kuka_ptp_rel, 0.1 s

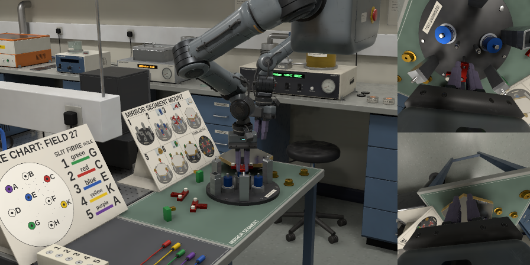R joints 60 60 -101 96 -48 -9 31, 382 -326 94, 0 17 -98, -100 1 0, 18. L joints 62 5 -113 89 -64 -28 112, 302 -10 75, 0 0 -100, 87 50 0, 17. Torso joints 686. Base. Camera -481 1535 695, 51 -82 -27, -85 -52 -2

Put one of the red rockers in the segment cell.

L: GRIP(27.0)
